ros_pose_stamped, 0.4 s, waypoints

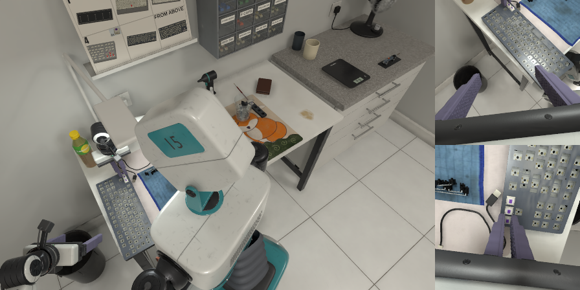R 540 -30 32, 0 -2 -100, 41 91 -2, 11. L 368 256 171, 33 -47 -82, -82 -57 0, 104. Base. Camera -165 268 1021, 36 -51 -78, -82 -57 -1
right_pose: {position: {x: 0.5403, y: -0.0300, z: 0.0324}, orientation: {x: 0.209, y: 0.978, z: -0.009, w: 0.001}}
right_gripper: {position: 0.0112}
left_pose: {position: {x: 0.3682, y: 0.2558, z: 0.1714}, orientation: {x: 0.846, y: -0.440, z: 0.266, w: 0.141}}
left_gripper: {position: 0.1038}
base: {forward: 0.0000, left: 0.0000, turn_left: 0.000}

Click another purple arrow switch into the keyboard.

right_gripper: {position: 0.0262}
left_pose: {position: {x: 0.3682, y: 0.2559, z: 0.1720}, orientation: {x: 0.846, y: -0.440, z: 0.266, w: 0.141}}
base: {forward: -0.0001, left: 0.0000, turn_left: 0.000}
